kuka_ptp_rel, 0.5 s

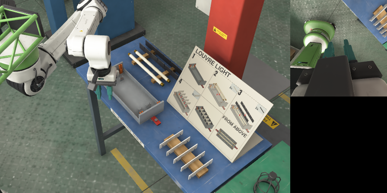R joints 13 104 53 142 51 99 -2, 385 -290 1120, -1 0 -100, 32 -95 0, 30. Torso joints 353. Base. Camera -341 -747 2061, 61 25 -75, 37 -93 -1

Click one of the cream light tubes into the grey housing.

PTP_REL {A1 -17.35, A2 -1.23, A3 8.24, A4 -3.36, A5 7.75, A6 -1.33, A7 13.71}
